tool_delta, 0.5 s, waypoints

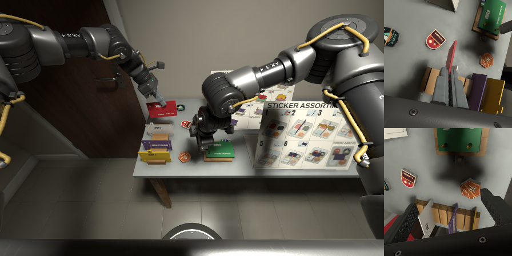R 18 482 352, -21 92 33, 18 37 -91, 99. L -128 423 505, 47 88 -7, 9 -12 -99, 2. Base. Head 0 50. Camera 617, 0 77 64, 100 0 0

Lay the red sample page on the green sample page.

R437476438529493483500 L567563527472507455498 B500500500
